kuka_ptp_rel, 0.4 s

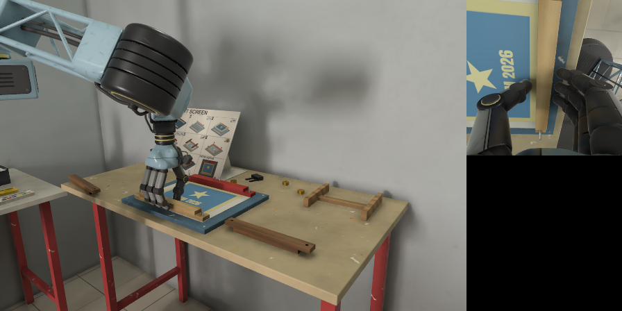R joints 61 104 63 129 63 -80 52, 482 17 47, -3 -2 -100, -93 -38 3, 43, tips 0 -36 176, 30 30 178, 0 30 178, -30 30 178. Torso joints 789. Camera 168 -948 433, 48 84 -25, 86 -50 -2

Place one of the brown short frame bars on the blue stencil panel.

PTP_REL {A1 5.85, A2 -4.12, A3 2.88, A4 3.30, A5 -1.33, A6 1.42, A7 -3.20}
GRIP(42.6)
SET_thumb({thumb_x 0.0, thumb_y -1.8, thumb_z 1.5})
SET_index({index_x 0.0, index_y 3.0, index_z 1.0})
SET_middle({middle_x 0.0, middle_y 3.0, middle_z 1.0})
SET_ring({ring_x 0.0, ring_y 2.0, ring_z 1.0})
